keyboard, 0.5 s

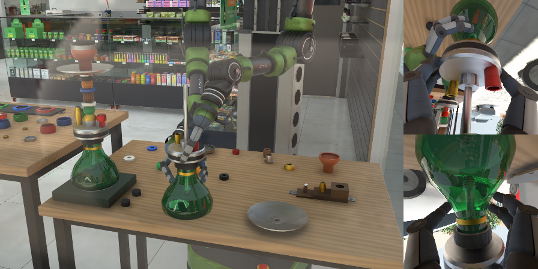R -44 476 1077, 20 47 -86, 97 0 23, 70, tips 0 -43 145, 12 48 147, -12 40 146. L -41 393 1069, -43 90 6, -10 1 -99, 95, tips 0 55 145, 12 -57 147, -12 -58 147. Base. Camera 1277, 0 31 95, 100 0 0

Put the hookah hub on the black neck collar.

R> x5 thumb 0 2 0 index 0 0 -1 middle 0 -5 0 L> a1 r1 s1 e17 x15
